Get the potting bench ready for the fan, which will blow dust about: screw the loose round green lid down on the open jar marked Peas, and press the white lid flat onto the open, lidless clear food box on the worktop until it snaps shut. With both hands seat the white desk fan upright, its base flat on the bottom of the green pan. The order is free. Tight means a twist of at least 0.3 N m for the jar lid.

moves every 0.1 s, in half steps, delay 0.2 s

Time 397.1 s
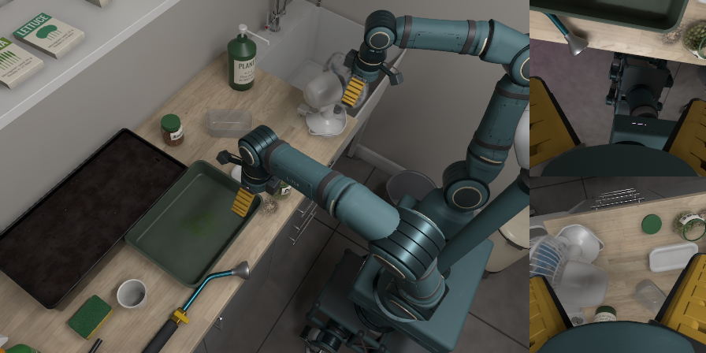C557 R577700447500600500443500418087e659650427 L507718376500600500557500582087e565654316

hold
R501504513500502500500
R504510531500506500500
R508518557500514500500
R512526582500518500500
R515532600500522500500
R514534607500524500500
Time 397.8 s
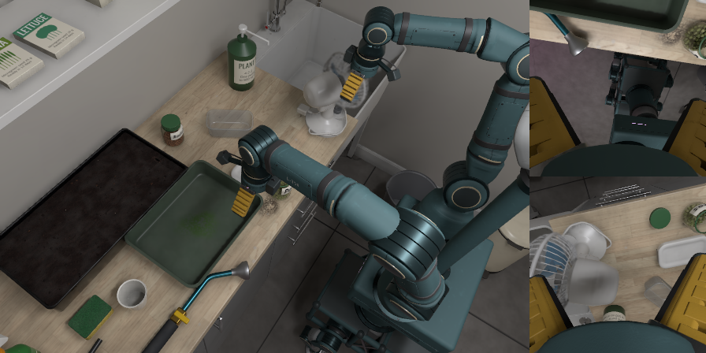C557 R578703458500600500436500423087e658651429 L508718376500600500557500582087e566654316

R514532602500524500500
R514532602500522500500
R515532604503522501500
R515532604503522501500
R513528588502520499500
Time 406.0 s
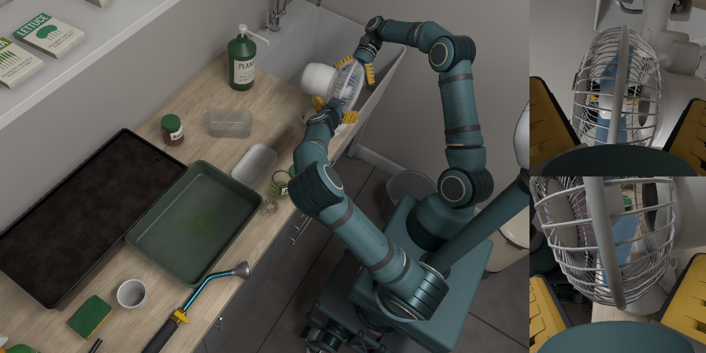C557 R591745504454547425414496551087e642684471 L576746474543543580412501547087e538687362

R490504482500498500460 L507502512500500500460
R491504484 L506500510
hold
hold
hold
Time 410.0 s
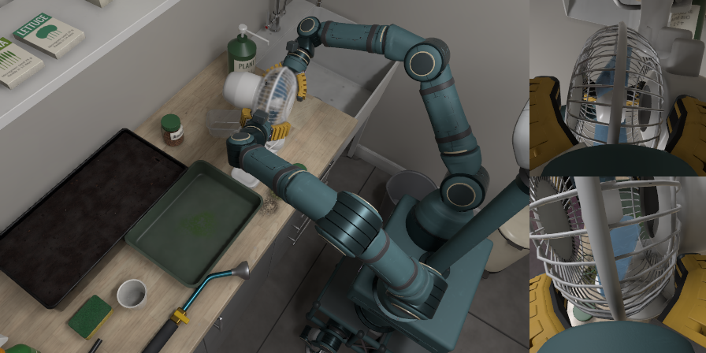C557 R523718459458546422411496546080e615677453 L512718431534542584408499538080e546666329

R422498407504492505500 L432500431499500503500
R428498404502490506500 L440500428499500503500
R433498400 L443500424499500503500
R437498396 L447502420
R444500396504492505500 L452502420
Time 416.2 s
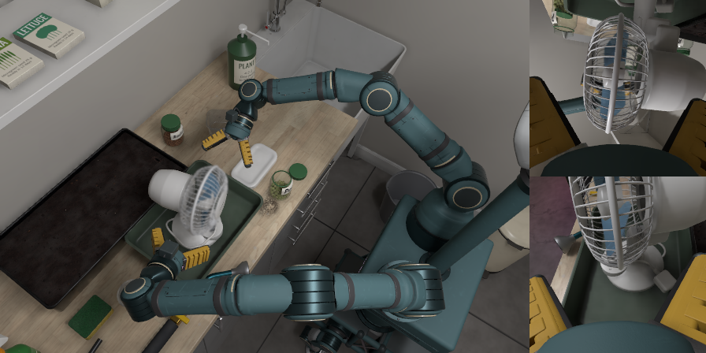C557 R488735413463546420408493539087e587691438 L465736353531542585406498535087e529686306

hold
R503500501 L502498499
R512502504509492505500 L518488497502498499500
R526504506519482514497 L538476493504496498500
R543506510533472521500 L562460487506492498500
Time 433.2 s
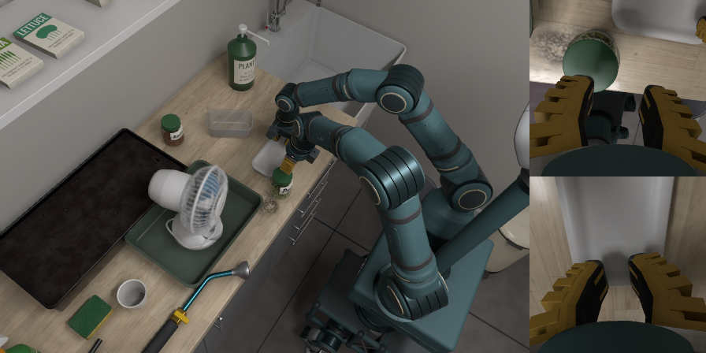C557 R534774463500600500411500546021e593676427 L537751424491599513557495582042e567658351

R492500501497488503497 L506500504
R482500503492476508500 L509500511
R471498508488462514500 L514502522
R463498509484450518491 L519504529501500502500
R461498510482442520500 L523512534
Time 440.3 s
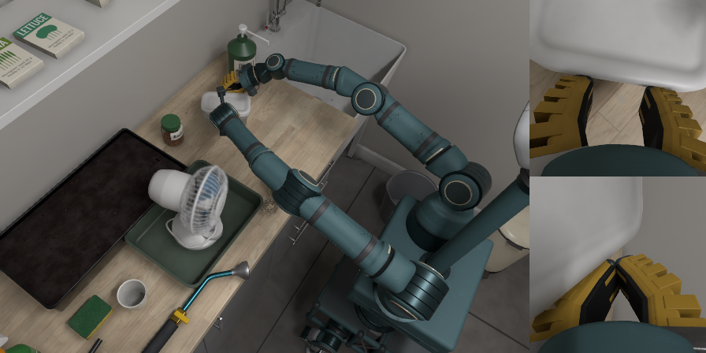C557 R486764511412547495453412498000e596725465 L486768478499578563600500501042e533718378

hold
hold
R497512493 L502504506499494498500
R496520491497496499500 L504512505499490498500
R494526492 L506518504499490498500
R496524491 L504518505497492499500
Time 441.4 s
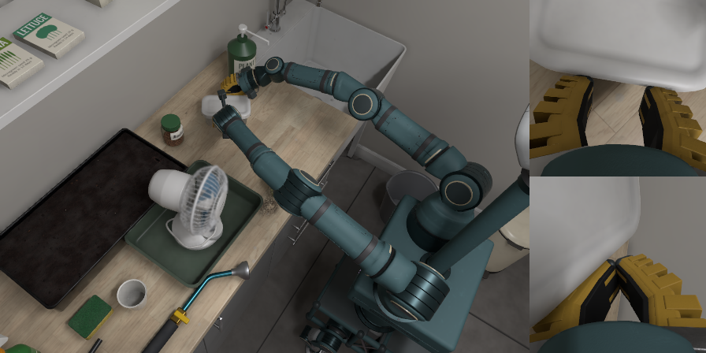C557 R485768511412547494453412499000e595729465 L487772478497579562600499506042e533718377

R503516471498494496500 L504504483
R502510478 L501502491
hold
R499504492497498499500
hold
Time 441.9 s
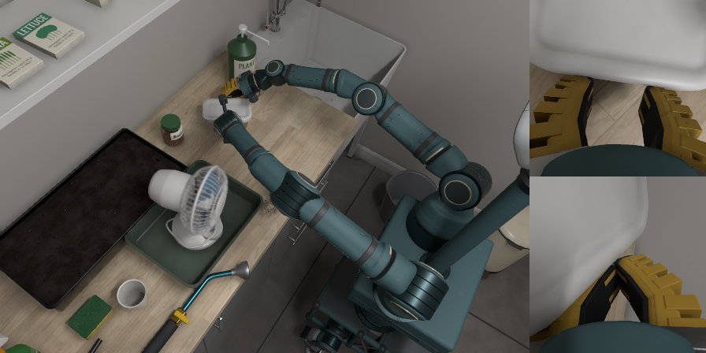C557 R486770507413548490452412498000e597726466 L488774474497579561600499506042e531714373

hold
R500502494497500499500 L500496506500500500500
R499500498496502500500 L499492507497502499500
R500500500496502500500 L498492510497504499500
R500502500496504500500 L498498512496504500500
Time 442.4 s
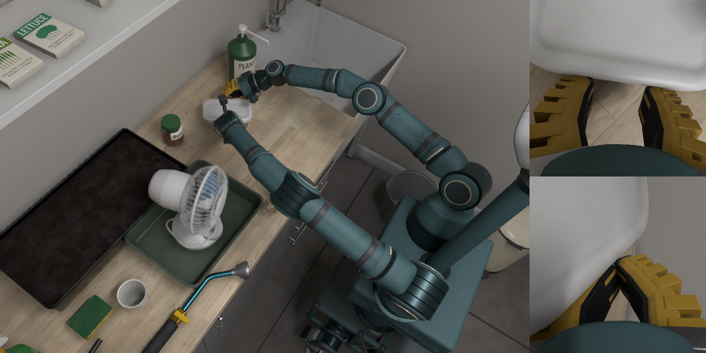C557 R486770507413548490452412500000e597726466 L488773474497579561600499506042e531714374

R499506498 L499504509498502501500
R500510496 L500506506
R500512494 L502510506
R500514494 L502510506
hold
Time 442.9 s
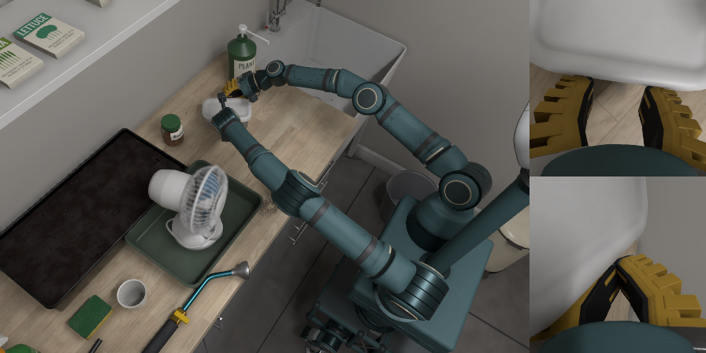C557 R487771508413548491452412503000e597727466 L487774475499580559600499503042e532717376

hold
hold
R498502501 L501500497
R498500505 L501500493
R499500507 L501500493
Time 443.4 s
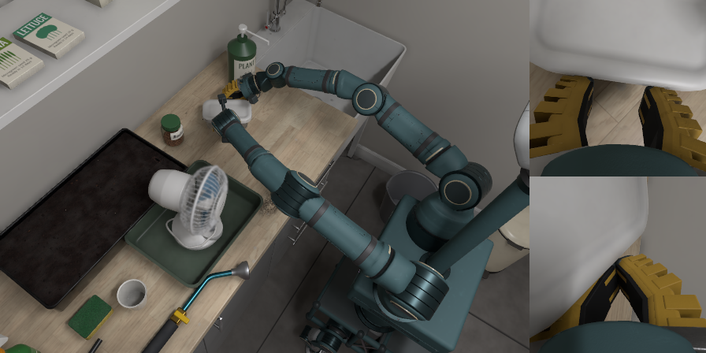C557 R487773508413548491452412503000e597728466 L487775475498580560600499503042e532717375

L500500496
hold
hold
R500484504 L500498500
R500470504497502499510 L500496500
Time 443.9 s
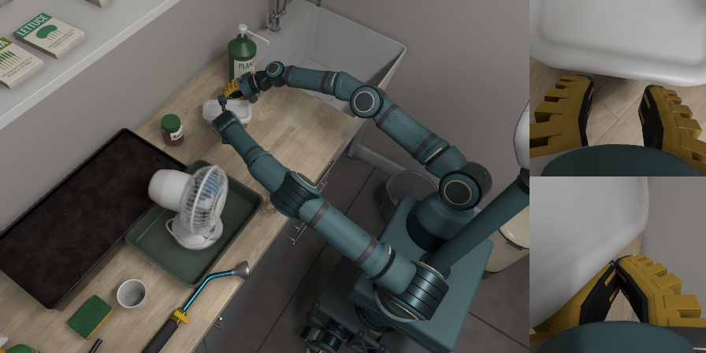C557 R486773509413548491452412503000e596729466 L487775474498580560600499504042e531716374

R505460496487508495507 L500494500
R509462481476516488512 L499492498
R517466469462526481500 L501488497
R520474459453534476508 L501486497
R512486452448538474500 L501482502
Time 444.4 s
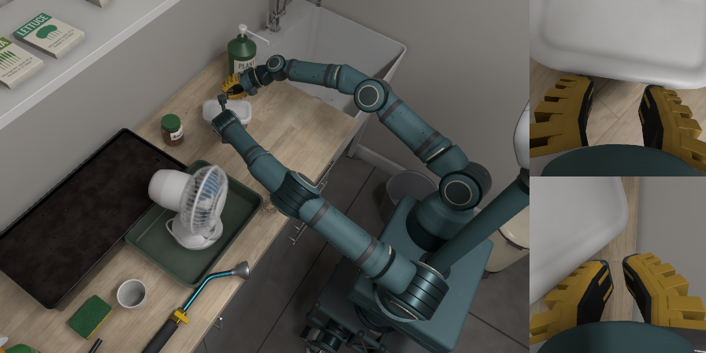C557 R488764507415553493447418522013e598717465 L487773473499581559600499503042e531715374

R500494444444538475507 L502480510
R489506442444538475500 L505476513
R480514441444540475507 L510470518
R475522439444542475500 L510466520
R474530437445542477508 L511464521
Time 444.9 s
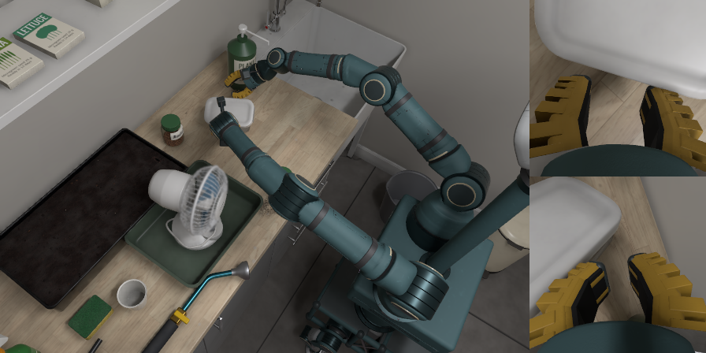C557 R491757503425566498452448571025e594705457 L487772468500582557600501500044e530712370

R476538436449546476500 L510460520
R477542434451546475507 L507458521
R502498506510490504500 L497500503500500500500
R510500520 L492502506500498500506
L493500509
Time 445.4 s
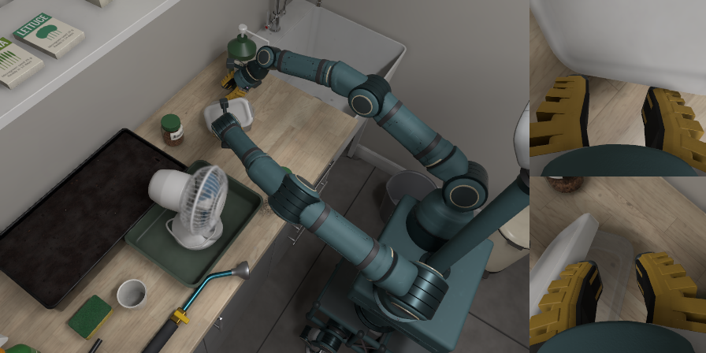C557 R488756499432573496471479594035e588707451 L488772465501583556600502496045e529709368

R496502491 L500496506502498499500
R496504491502498499493
hold
L502498506
hold
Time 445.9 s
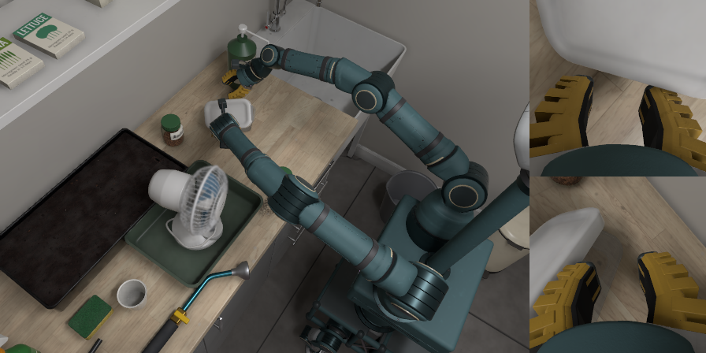C557 R489756502430571497466470589036e590706453 L487772466500583556600501498042e529710369

hold
hold
hold
hold
hold
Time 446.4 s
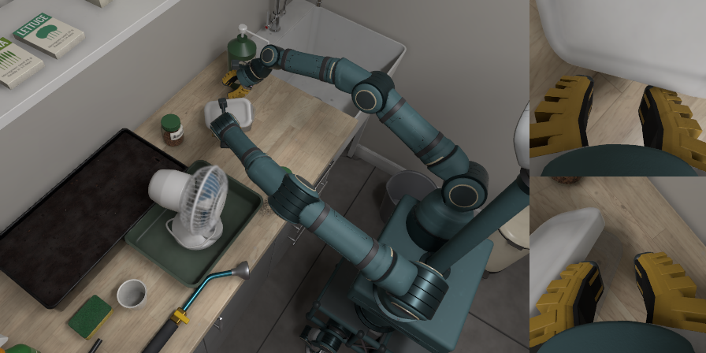C557 R489756501430571497466470589031e590706453 L487772466500583556600501499042e529709369

R500504494500498500506 L500496504
R499506492498498501500 L499494507
R499504492497496508500 L500490504500496506500
R499502492495492513500 L502486504499490513500
R500506494491486519500 L504478505496486521500
R499508498487484525500 L505476507494484526500
R502518504479486528500 L503476507493486529500
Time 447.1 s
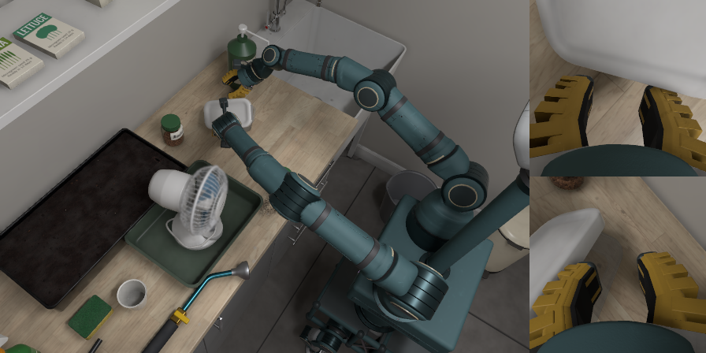C557 R489756501425566494466469589035e593706456 L487771466493583555600507502042e532704369

R502520506475488530500 L504476509493486529500
R505526507475492528500 L505476513492490527500
R506526508478496524500 L504480516494494522500
R503520503485498515500 L502486514496498512500
L500492511500498504500
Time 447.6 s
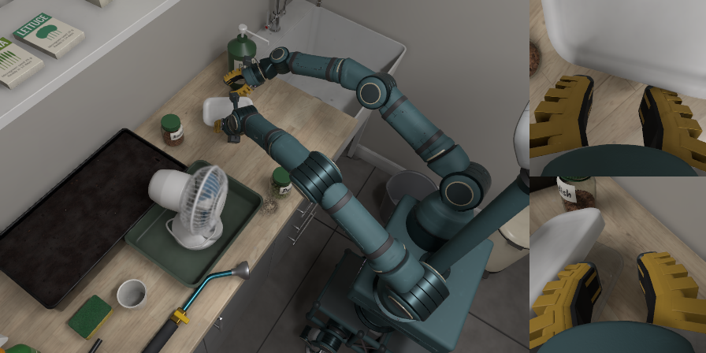C557 R490759505413543478466477591035e598719466 L488766466468583546594532508042e544693376

hold
hold
hold
L501496508
hold
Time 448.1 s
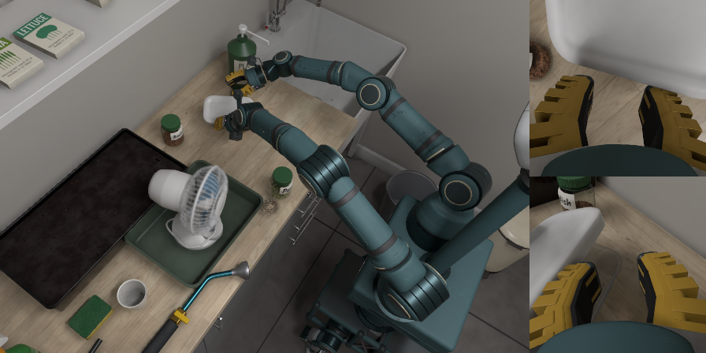C557 R491760506411538476467480592036e599720467 L488765467465582544593535508042e545693377

R500514496494498502500 L503496512501500502500
R507530506481502506500 L504496520496504506500
R512544512473506507500 L505496528492508508500
R514548514470508506500 L504496531492508506500
R513542510474508504500 L503496527492508501500
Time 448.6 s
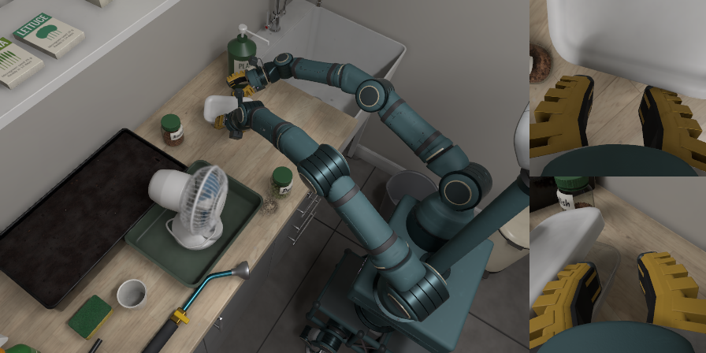C557 R493764508409533475470490595036e600726469 L489765469464583542592538503042e546695380

R511538506476506504500 L503498527492508501500
R508530503480504504500 L502498525494506500500
R504526500486504502500 L504500520496504502500
R503526497493502499500 L504500514
R501524493497498499500
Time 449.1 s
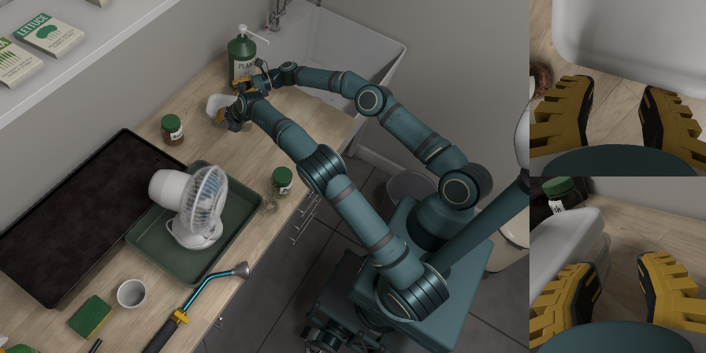C557 R496770512406524476478509597036e602733471 L489765473466586538592539494042e546701384

hold
hold
R499514492 L501496508
R499508492 L501488508
R499502492 L501484508
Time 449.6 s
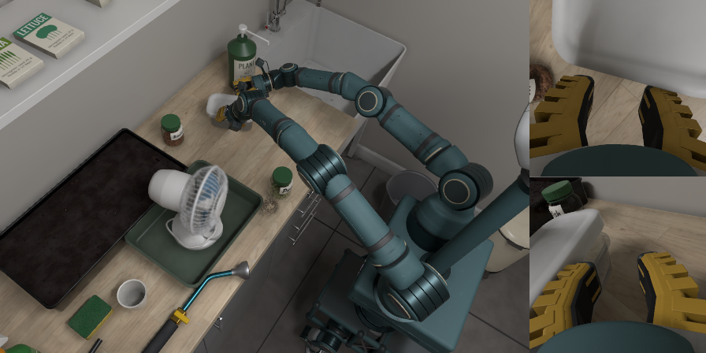C557 R496771512406523476478512597036e602734471 L489764474466586538592540493042e546701384

R499498492 L501486508
R499494492 L502490510
R498494494 L502492510
hold
hold
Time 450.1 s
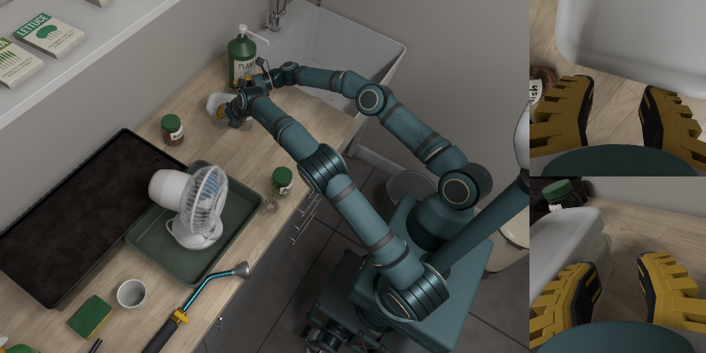C557 R496770513406524476478511597036e602732471 L489761474466586538592540493042e546700384

hold
R498502496501500502500 L501500513500500500500
R502502499501502502500 L502500516501502502500
R502506499 L502506516
R498512496 L503512512
R496522491 L501520508
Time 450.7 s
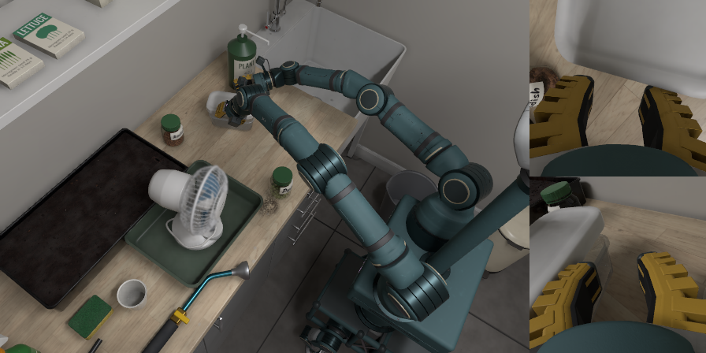C557 R497770514406524478480510597036e603732472 L489761475466586538591540491042e546702385

R495526489 L502524506
R495524489 L502524506
R495520489 L502518506
R495516489 L500516506
R496514491 L500514506
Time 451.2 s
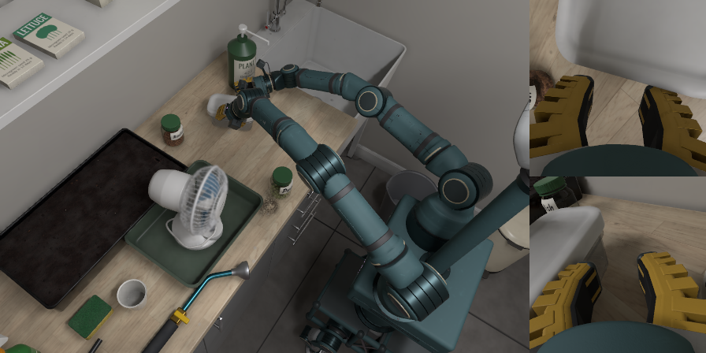C557 R497774514405524478480510597035e603736471 L489766475466586538591540491042e546703385

R496512491 L502510506
R496514491 L502510506
hold
R496514491
L500510506
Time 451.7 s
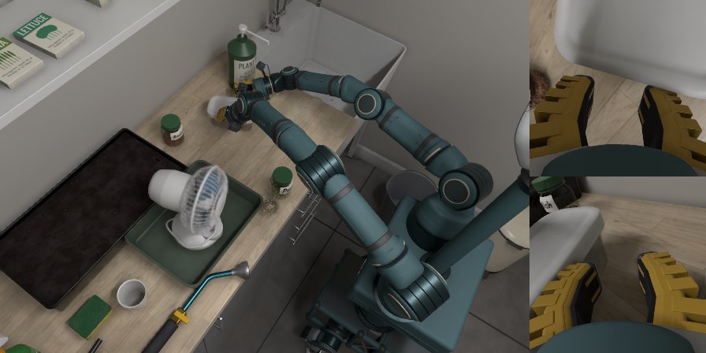C557 R497776514405523478480511597036e602737471 L489767475466586539591540492041e546704385

hold
L501508508
R496506491 L503500507
R497500493504494498500 L504492509
R496498495 L505488511
R497498497 L503486512502496499500
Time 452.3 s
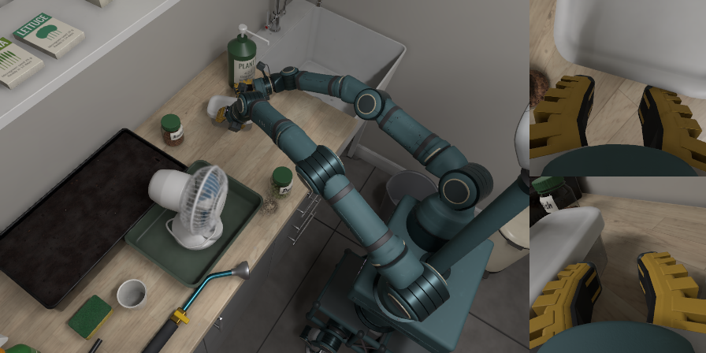C557 R497776514405524477480511597036e602737471 L489767475466586538591540491041e546703385

R498506494
R497512493
R495510489 L502502506
R495504487501498502500 L501500502
R496502484 L500500500503498501500
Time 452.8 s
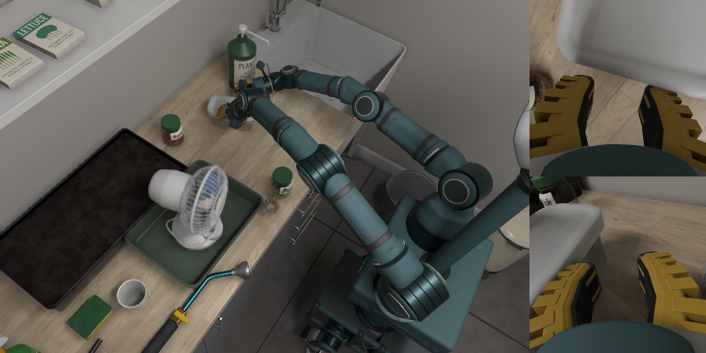C557 R497776514406524476478510597036e601739470 L489765476466586538591540492042e546703386

R496502484 L500504500
R496502486 L501510502
L502514504
R496502491 L502514506
R496504491 L502514506
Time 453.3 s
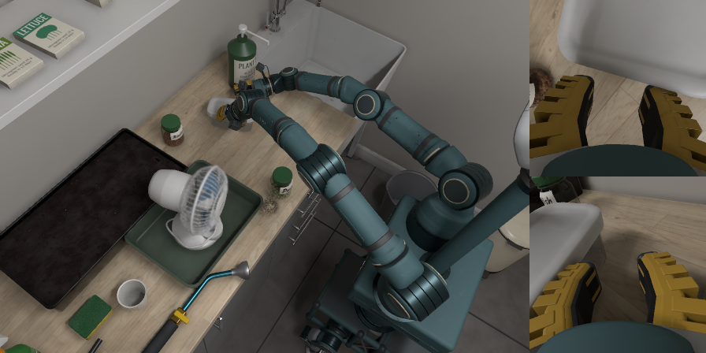C557 R497777513406524477479510597036e602738471 L489766475465586538591540492042e546702385

L502512506
L501508508
L501504508
hold
hold
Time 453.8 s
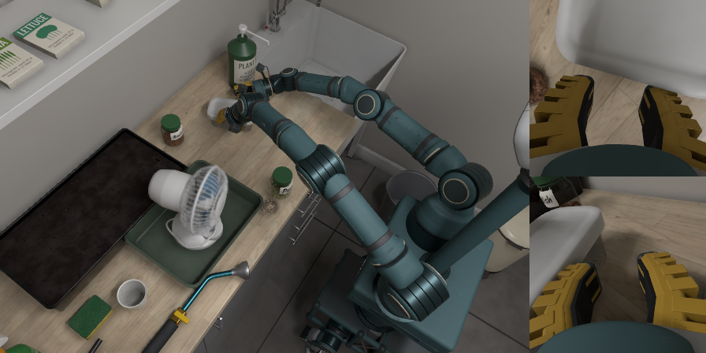C557 R497777513406524477479510597036e602738471 L489769475465586538591540492042e546703385

hold
R496502495500498500478 L503500501
R498500501 L500500494
R506496504 L498498490
R514494507 L497498488
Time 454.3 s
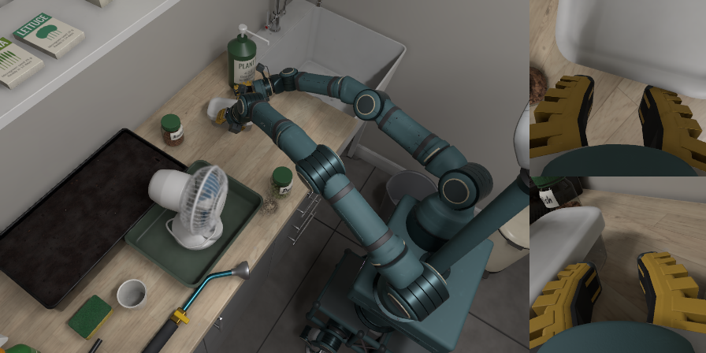C557 R496777513406524476478511597037e601739470 L489768474465586538591540493041e546702385

R512496508 L499496492
hold
hold
R500500500
hold
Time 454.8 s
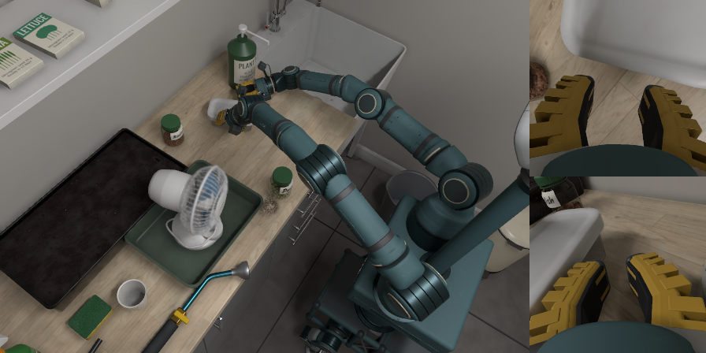C557 R498776514406524476478510597018e603738471 L489768472465585538591540493041e545700383

hold
R502492506505500502500 L500496496498500501500
R506480510512498502500 L500490489497500499510
R508460510524496501500 L502484484497502499508
R503446503535494496500 L506482482498500501518
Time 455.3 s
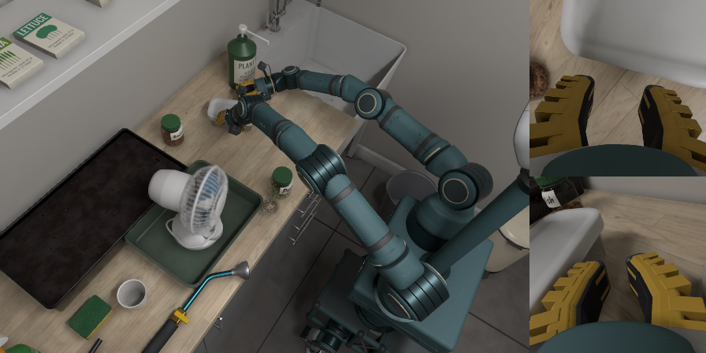C557 R498775515406524476478508597018e604736472 L489767472465586538591540493041e546699383

R498442494539496484500 L508480482500500500500
R495450483533502469508 L508480484500500500529
R485458459518510454500 L505480481
R476466436505520444516 L506480482500500500507
R471480430494530444500 L506482482
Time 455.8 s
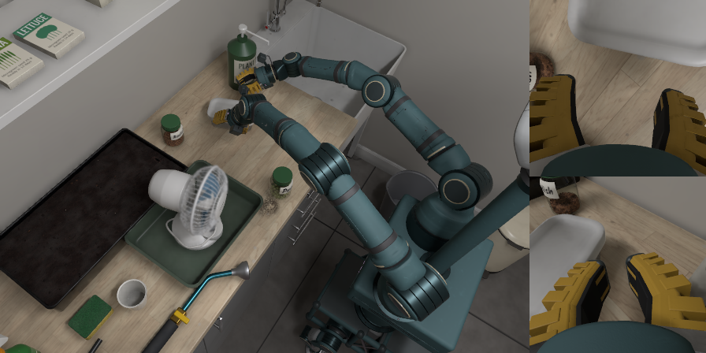C557 R499763513411543483475485596018e603714468 L490763468465586537591540492071e546693379

R472490432488536444516 L505484487500500500506
R475504439489538448500 L504486490
R476510447492534456500 L504488490
R484514461496526469500 L503490492
R489516474498516479500 L503494497
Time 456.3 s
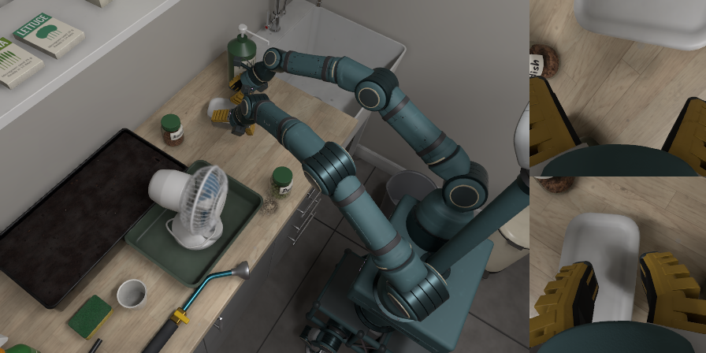C557 R492760497439579500498498600039e586702446 L492758464465586537591540493085e547687375

R496512491500508489500
R498506496
L500500500
hold
R500502500
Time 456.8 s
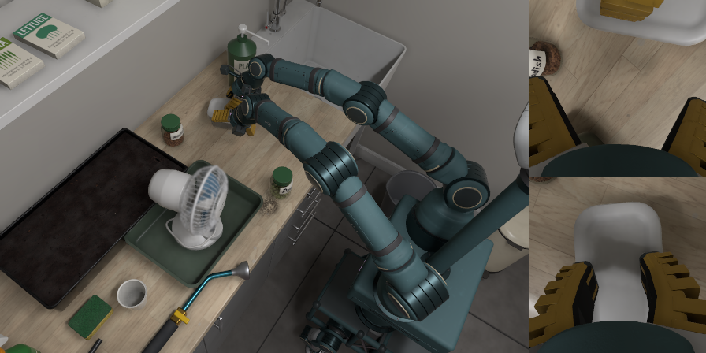C557 R490762492450587505509499600039e582705441 L492757463465586537591540493085e547687375

R500512500
R500524500
R500530500
R500530500
R502526499
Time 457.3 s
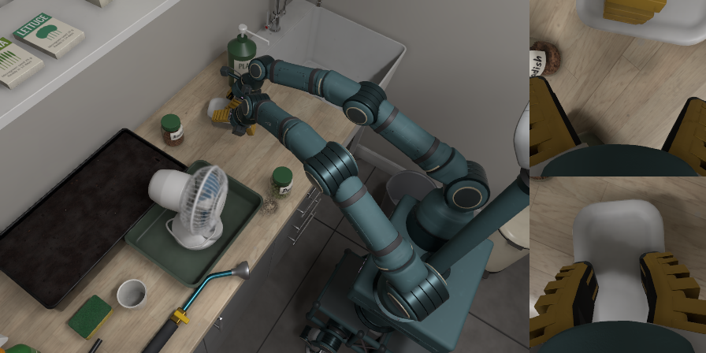C557 R490765492450587505508499600039e582706441 L492757463465586537591540493085e547686375

R502522499
R500526500499500498500
R500534500
R500540500
R500546500
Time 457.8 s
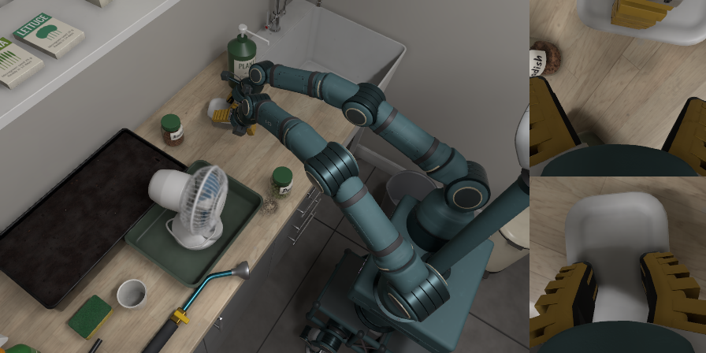C557 R490768492449586505509500600039e581707442 L493757463465586537591540493085e547686375

R500548500
hold
hold
R500534500
R502516499498500496507
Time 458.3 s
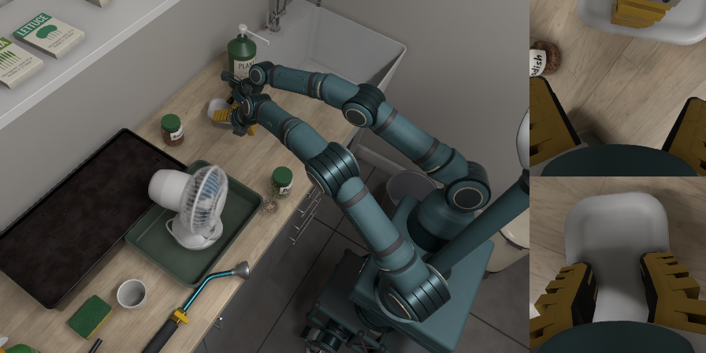C557 R490769492449586505509499600039e581708442 L493757462465586538591540493085e547686375

R506488500 L500498500
R514458496499500498524 L507492495
R531428491 L517482484
R555424486501500502537 L525474477
R575432482 L530468473
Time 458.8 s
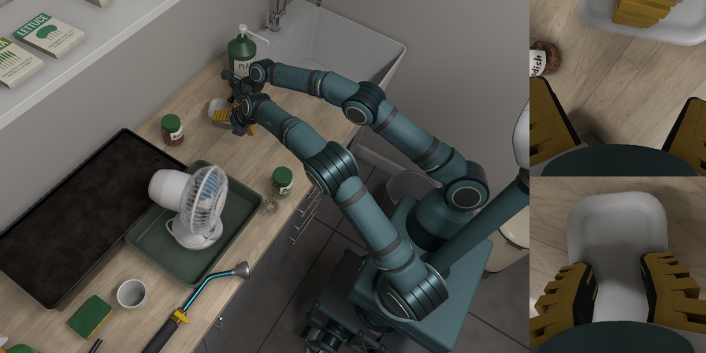C557 R492763491451587504509500600050e584700440 L493756462465586537591540493085e548684373

R584444483500500500509 L531470474
R574460485 L526476479
R556472488 L515484485
R528486495 L506494493
L502500499
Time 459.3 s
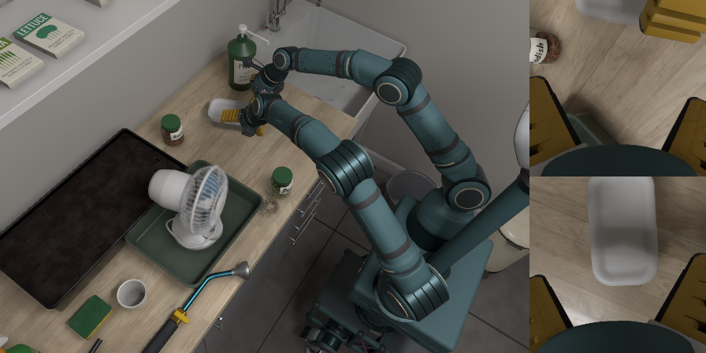C557 R510749487450586505509500600087e599676437 L500749456465586538591541493085e553675367

hold
hold
hold
hold
hold
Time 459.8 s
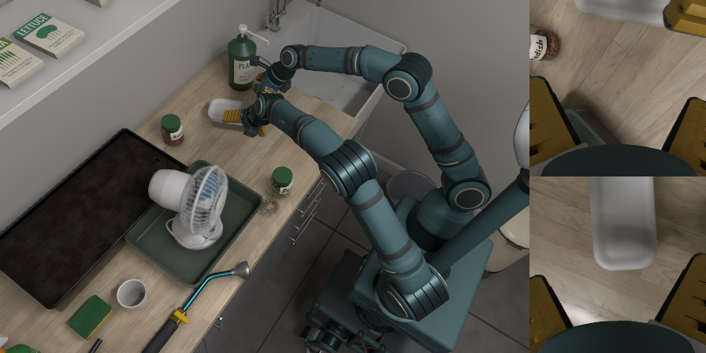C557 R513747487450586504509500600087e600676436 L501748455465586537591540493085e553675367

hold
hold
hold
hold
hold
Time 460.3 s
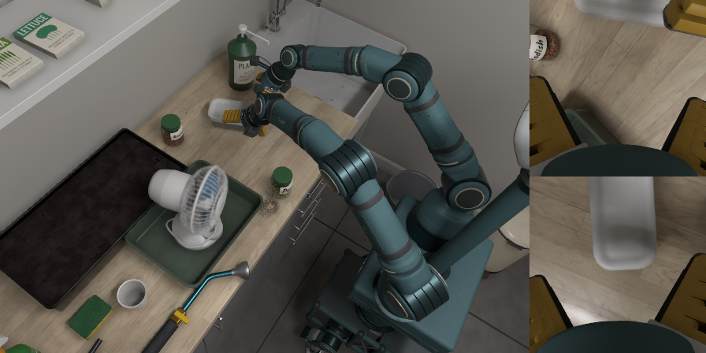C557 R513747487450586504509500600087e600676436 L501748455465586537591540493085e553675367

hold
hold
hold
hold
hold
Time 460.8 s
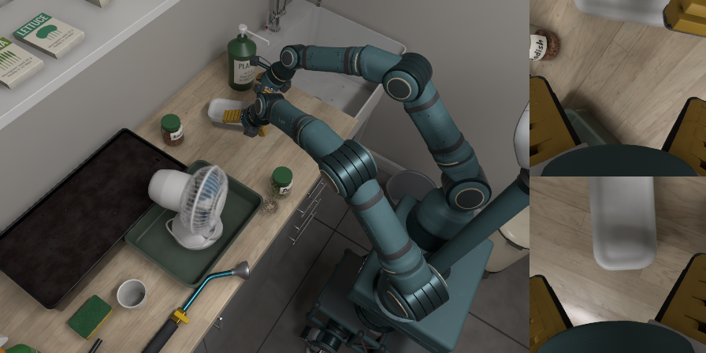C557 R512747487450586504509500600087e600676436 L501748455465586537591540493085e553675367

done
